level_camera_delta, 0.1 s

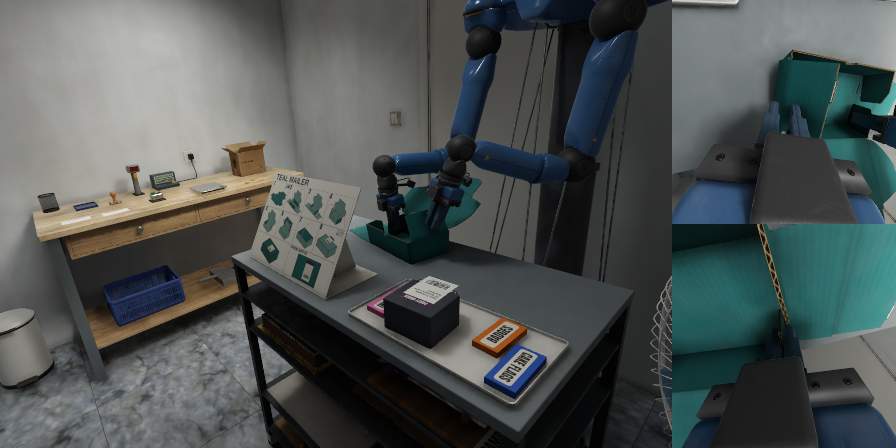R 169 463 1261, 14 99 8, -50 0 86, 7. L 250 383 1042, -32 94 7, -41 -21 89, 17. Base. Camera 500, -3 33 94, 100 9 0

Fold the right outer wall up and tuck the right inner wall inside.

R500502499500500501494 L492510510493498487540 B500500500
